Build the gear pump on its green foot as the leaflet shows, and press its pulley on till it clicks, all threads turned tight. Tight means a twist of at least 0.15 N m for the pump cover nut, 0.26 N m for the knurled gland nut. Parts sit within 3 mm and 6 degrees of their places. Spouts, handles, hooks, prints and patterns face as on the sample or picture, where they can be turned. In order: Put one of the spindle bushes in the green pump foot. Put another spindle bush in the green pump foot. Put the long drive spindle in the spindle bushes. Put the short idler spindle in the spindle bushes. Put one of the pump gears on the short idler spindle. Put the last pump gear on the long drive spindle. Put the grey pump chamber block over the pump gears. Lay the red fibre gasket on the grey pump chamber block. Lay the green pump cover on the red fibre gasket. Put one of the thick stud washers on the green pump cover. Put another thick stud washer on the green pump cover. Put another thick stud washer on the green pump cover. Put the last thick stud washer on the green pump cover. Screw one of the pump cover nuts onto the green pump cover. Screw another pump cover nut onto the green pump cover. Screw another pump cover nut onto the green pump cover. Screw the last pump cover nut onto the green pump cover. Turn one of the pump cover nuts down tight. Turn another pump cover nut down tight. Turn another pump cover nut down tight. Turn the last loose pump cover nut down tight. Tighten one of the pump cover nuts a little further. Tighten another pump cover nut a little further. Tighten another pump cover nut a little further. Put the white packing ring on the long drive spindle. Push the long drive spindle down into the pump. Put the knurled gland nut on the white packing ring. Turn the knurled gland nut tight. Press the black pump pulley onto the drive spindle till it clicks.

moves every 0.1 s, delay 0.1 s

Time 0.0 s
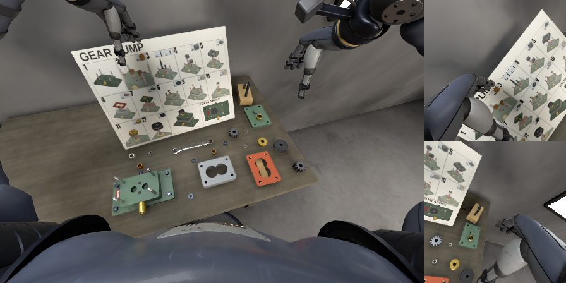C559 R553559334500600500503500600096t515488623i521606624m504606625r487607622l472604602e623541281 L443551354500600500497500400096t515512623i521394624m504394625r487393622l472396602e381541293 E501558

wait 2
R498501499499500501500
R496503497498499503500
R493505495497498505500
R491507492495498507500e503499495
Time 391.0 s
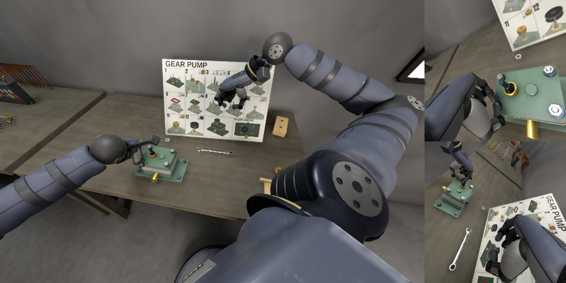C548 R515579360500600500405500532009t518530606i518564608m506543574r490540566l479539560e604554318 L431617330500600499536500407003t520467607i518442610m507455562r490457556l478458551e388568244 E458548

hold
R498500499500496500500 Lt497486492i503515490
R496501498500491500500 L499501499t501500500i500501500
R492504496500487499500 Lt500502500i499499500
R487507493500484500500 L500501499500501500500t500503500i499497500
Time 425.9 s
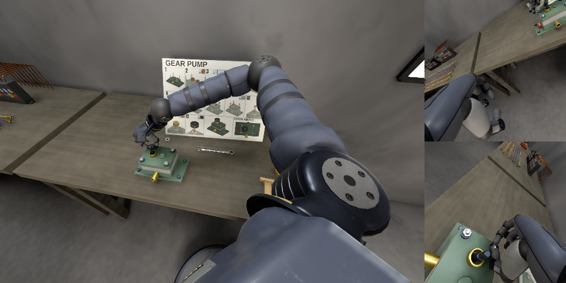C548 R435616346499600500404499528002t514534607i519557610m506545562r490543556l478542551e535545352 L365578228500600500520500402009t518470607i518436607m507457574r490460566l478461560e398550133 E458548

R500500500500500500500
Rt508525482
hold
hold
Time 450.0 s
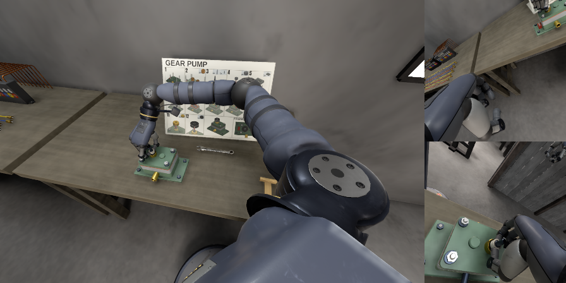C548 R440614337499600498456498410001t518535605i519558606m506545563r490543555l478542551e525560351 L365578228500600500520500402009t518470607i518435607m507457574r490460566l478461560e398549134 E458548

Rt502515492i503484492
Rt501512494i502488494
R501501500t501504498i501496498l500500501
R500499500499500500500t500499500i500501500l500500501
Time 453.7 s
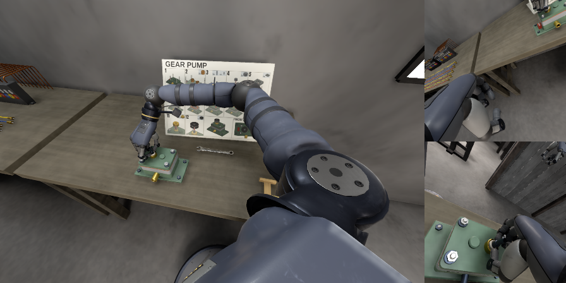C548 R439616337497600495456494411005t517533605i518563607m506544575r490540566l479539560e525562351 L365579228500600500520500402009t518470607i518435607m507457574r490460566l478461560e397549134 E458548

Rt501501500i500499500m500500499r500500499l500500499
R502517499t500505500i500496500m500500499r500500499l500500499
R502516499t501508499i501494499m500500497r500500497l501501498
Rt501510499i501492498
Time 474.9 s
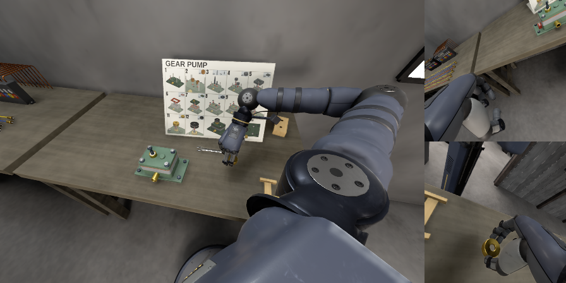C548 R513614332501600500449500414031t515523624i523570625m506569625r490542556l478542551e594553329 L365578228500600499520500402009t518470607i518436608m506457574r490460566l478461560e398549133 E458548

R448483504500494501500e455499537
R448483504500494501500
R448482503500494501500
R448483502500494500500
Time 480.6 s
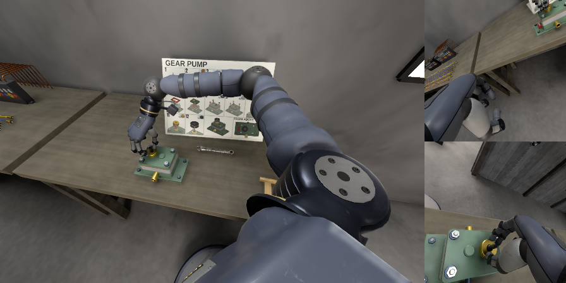C548 R440608337502600499434501425021t516529623i523566625m506565625r490542559l478541554e531552352 L365578228500600500520500402009t518470607i518436608m506457574r490460566l478461560e398549134 E458548

R501505500t500501500i500501500m501500500l501500501
R502507500t499488503i501512502m501512502r500500502l501499502
R502508499499499500500t499473502i501525501m501524501r500498504l500499504
R502508499499497500500t500467501i500528500m500530500l500500503
R503509500499496500500t501463499i500519499r500499503l500500503
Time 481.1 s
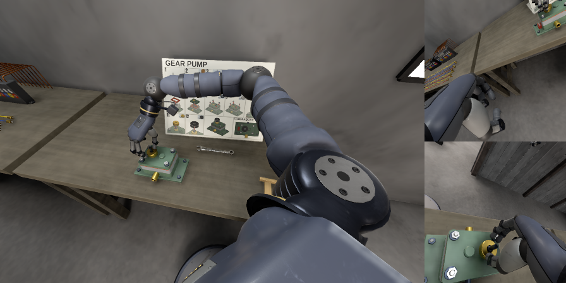C548 R440608336501600499435500424045t514524624i524585627m507583626r490540563l478540557e530552353 L365578228500600500520500402009t518470607i518436608m506457574r490460566l478461560e398549134 E458548

R502507501498496501500t501475497r500500502
R501500499498495502500t500494499
R501499496498494502500t500502501r500501501l500499501
R500499495498494501500
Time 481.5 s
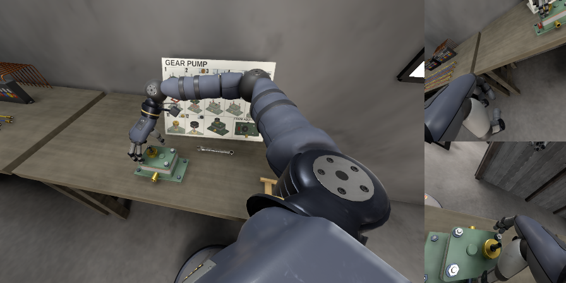C548 R441610335500600497441497420091t515492624i524598626m506598625r490540565l478540559e530555352 L365578228500600499520499402009t518470607i518436608m506457574r490460566l478461560e398549133 E458548

R500499496498494501500
R500500497499493502500t500501500
R500500497499493502500
R500500497498494502500
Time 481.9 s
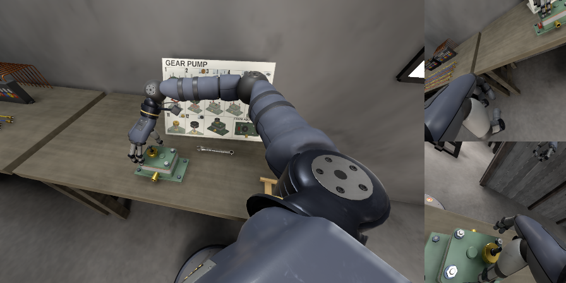C548 R441610334498600494450494414088t515495625i524598626m506598625r490540566l478539560e529556352 L365578228500600499520499402009t518470607i518436608m506457574r490460566l478461560e398549133 E458548

R501500497498494502500
R503500493499495501500
R507499485e506497501
R504499478e504495501
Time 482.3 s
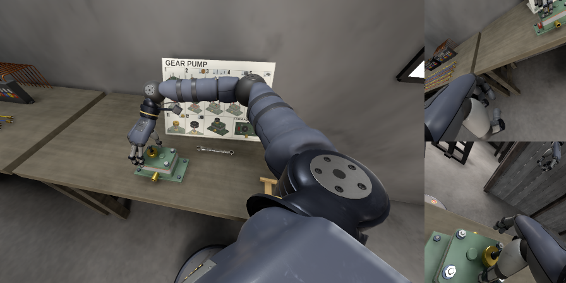C548 R442609330496600492456491411088t515495624i524598626m506598625r490540566l478539560e529556352 L365578228500600499520499402009t518470607i518436608m506457574r490460566l478461560e398549133 E458548

R489499475 Le501499499
R474499476
R465500481
R464500491t490507502
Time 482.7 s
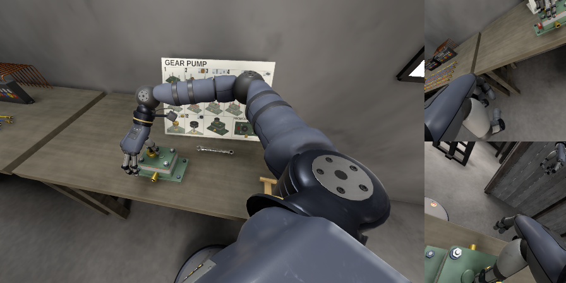C548 R434609320497600492455491411092t531491623i524598626m506598625r490540566l478539560e520556351 L365577228500600500520500402009t518470607i518436608m506457574r490460566l478461560e397549133 E458548

R471500508t483506501
R487502518t490502500
R505501519t498500500
R518499516t501498500
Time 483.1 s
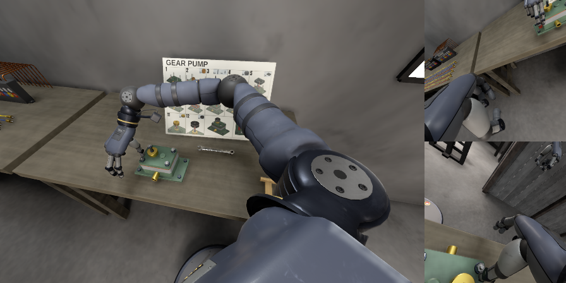C548 R428609324497600492456492411086t513497625i524598626m506598625r490540566l478539560e516557349 L365578228500600499520499402009t518470607i518436608m506457574r490460566l478461560e399549133 E458548

R523499514
R525500511e525498505
R528500508t509496500e527496505
R528500502t511499500e526497504
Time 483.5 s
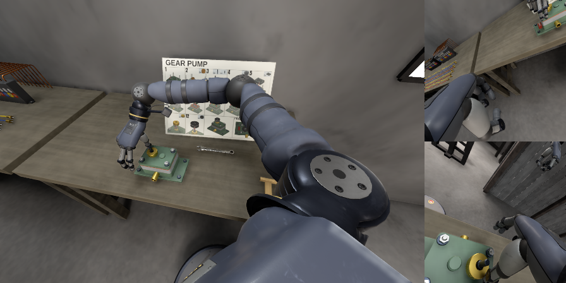C548 R437610330496600492456491410089t508494624i524598626m506598625r490540566l478539560e526557351 L365578228500600500520500402009t518470607i518436608m506457574r490460566l478461560e398549133 E458548

R520500493t507501500e520500502
R504499484t500501500e505499501 Le499500500
R486500477e488497499
R472501476t498501500
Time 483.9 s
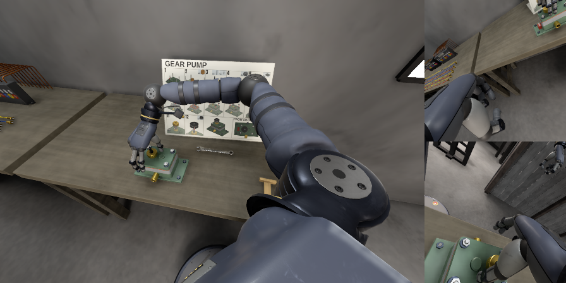C548 R442610326496600492456491411088t517495624i524598626m506598625r490540566l478539560e527556352 L365578228500600499520500402009t518470607i518436608m506457574r490460566l478461560e397549133 E458548

R465500481
R465499492
R472499509t486503501
R487501518t492500500
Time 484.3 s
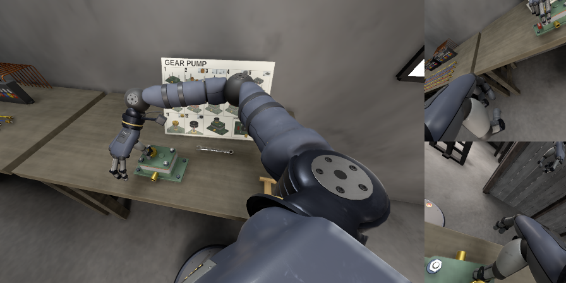C548 R428609321497600492456492411087t517496624i524598626m506598625r490540566l478539560e516556350 L365577228500600500520500402009t518470607i518436608m506457574r490460566l478461560e398549134 E458548

R505501519t498500500
R518499516t500499500e515498504
R523499513e521496505
R524500511
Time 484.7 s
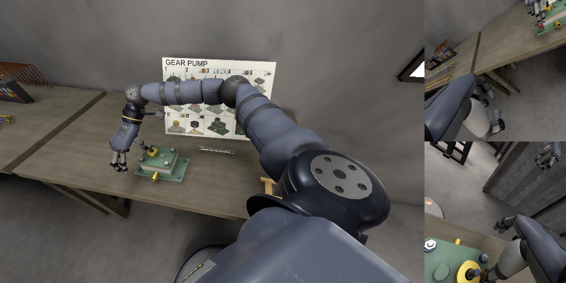C548 R431609328496600492456491411085t510498624i524598626m506598625r490540566l478539560e520557350 L365578228500600500520500402009t518470607i518436608m506457574r490460566l478461560e398549133 E458548

R528501508t508497500
R528501502t510500501
R520500493t507501501
R504500484t501501500
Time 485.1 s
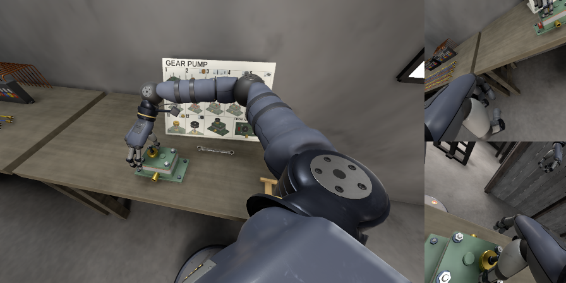C548 R442610330496600492456491411089t516494624i524598626m506598625r490540566l478539560e530557352 L365578228500600499520500402009t518470607i518436608m506457574r490460566l478461560e398549133 E458548

R486500477t498501500e488497499
R472500476e475496497
R465499481 Le500499500
R465499492t490506501
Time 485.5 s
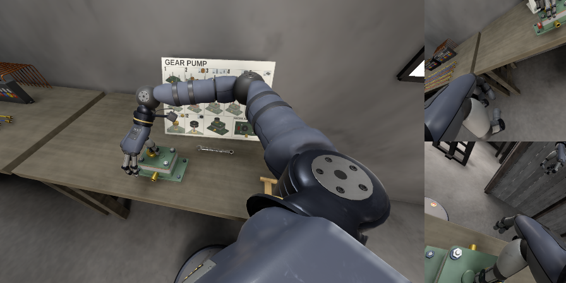C548 R434609320497600492455491411089t530494624i524598626m506598625r490540566l478539560e521555351 L365577228500600500520500402009t518470607i518436608m506457574r490460566l478461560e397549134 E458548

R472499509t486503501
R487502518t493500500
R505500519t498499500
R518499515t500499500
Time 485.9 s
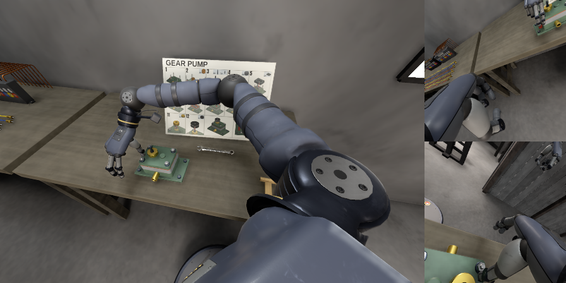C548 R428610324497600492456492411087t514496625i524598626m506598625r490540566l478539560e516557349 L365578228500600499520499402009t518470607i518436608m506457574r490460566l478461560e399549133 E458548

R523499513
R525500511
R528501509t509497500
R527501502t511499501
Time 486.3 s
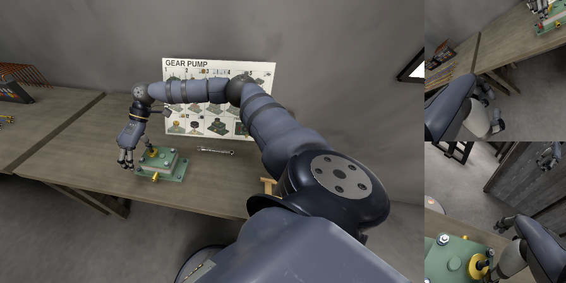C548 R439610330496600492456492410089t511494624i524598626m506598625r490540566l478539560e526557351 L365578228500600499520499402009t518470607i518436608m506457574r490460566l478461560e398549133 E458548

R520500492t508501500
R505500484t501501500e505495501
R486500477t498501500
R472500477
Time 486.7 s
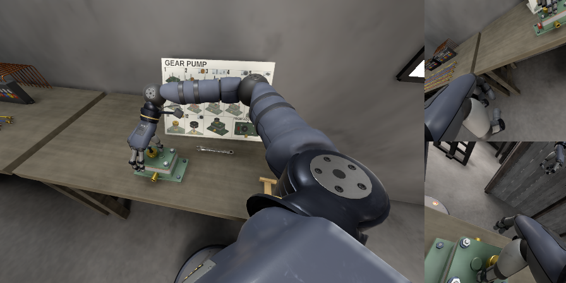C548 R440609324496600492456492411089t518494624i524598626m506598625r490540566l478539560e527556352 L365577228500600499520499402009t518470607i518436608m506457574r490460566l478461560e397549133 E458548

R465500481t497501500
R465499492t490505501
R472499509t486503501
R487501518t493500500
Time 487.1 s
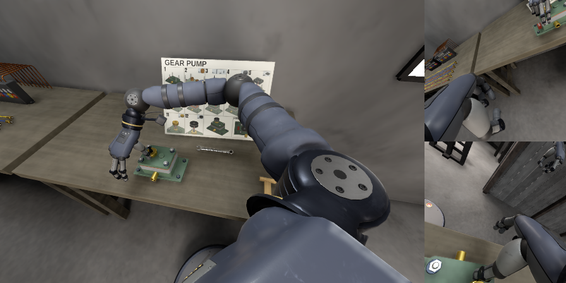C548 R428609321497600492456492411087t516496625i524598626m506598625r490540566l478539560e515557349 L365577228500600500520500402009t518470607i518436608m506457574r490460566l478461560e398549134 E458548

R505500518t498500500e504499501
R518499516e515498504
R523499514t501500500e521498505
R525501511e524499505
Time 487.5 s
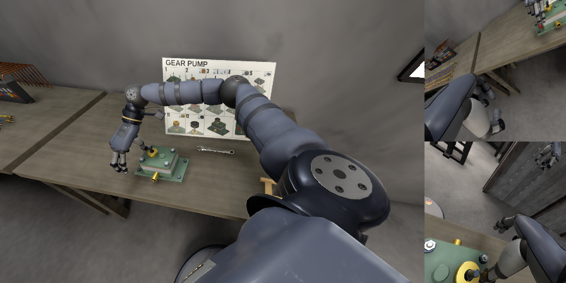C548 R431610328496600492456491411085t510498625i524598626m506598625r490540566l478539560e520557350 L365578228500600500520500402009t518470607i518436608m506457574r490460566l478461560e398549133 E458548

R528501508t508496500e527499505
R528501502t511499501e526499504
R520500492t508501501
R510499489t501501500
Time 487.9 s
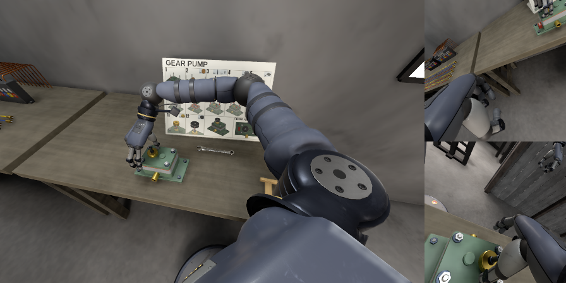C548 R442610330496600492456491411089t516494624i524598626m506598625r490540566l478539560e530557352 L365578228500600499520499402009t518470607i518436608m506457574r490460566l478461560e398549133 E458548

Rt498501500
hold
hold
R501500500
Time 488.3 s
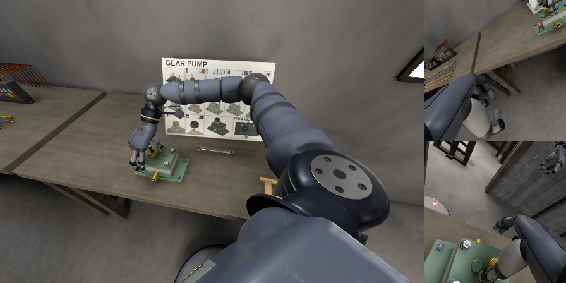C548 R444610327496600492456492411088t516495625i524598626m506598625r490540566l478539560e531557352 L365578228500600500520500402009t518470607i518436608m506457574r490460566l478461560e398549133 E458548

R496500494
R483500484
R472500478
R465500480e465500494
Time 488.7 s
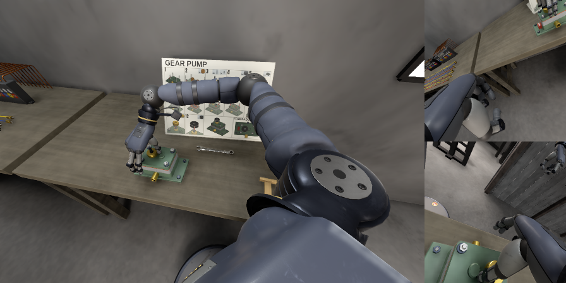C548 R438610322497600492455492411094t525489623i524598626m506598625r490540566l478539560e524557351 L365578228500600499520500402009t518470607i518436608m506457574r490460566l478461560e397549133 E458548

R464500491t490507501e467499493
R471500509t484505501e476499494
R488501518t493501500
R505500519
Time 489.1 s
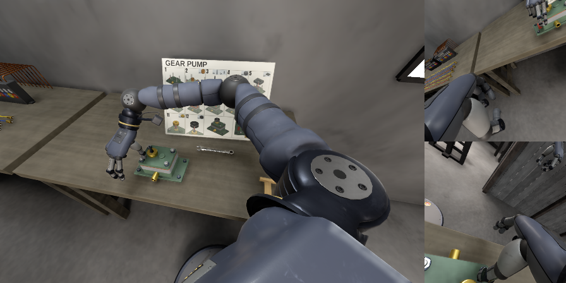C548 R428609322497600492456492411087t515496624i524598626m506598625r490540566l478539560e515556349 L365578228500600499520499402009t518470607i518436608m506457574r490460566l478461560e398549134 E458548

R518499515t500499500
R523499513t501499500
R525500511t503498500
R528501508t509496500
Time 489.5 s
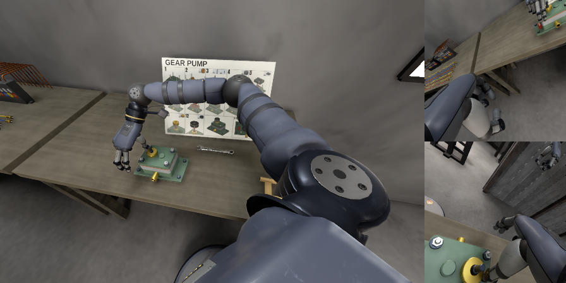C548 R434609329496600492456491410086t507497624i524598626m506598625r490540566l478539560e522557351 L365577228500600500520500402009t518470607i518436608m506457574r490460566l478461560e398549133 E458548

R528500501t511499501e526496504
R520500493t508501501
R504500485t501501500
R486501477t498501500
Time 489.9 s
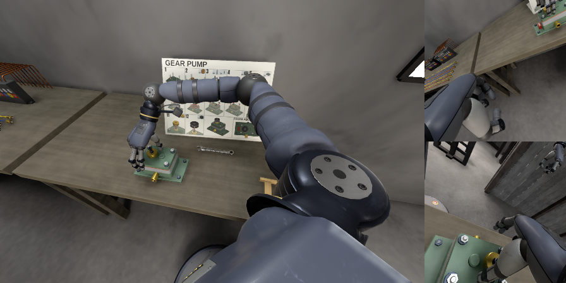C548 R442610327496600492456491411089t518494625i524598626m506598625r490540566l478539560e529557352 L365578228500600500520500402009t518470607i518436608m506457574r490460566l478461560e397549133 E458548

R472500476
R465500481
R465499492t490506501e466500493
R472500509e475498494
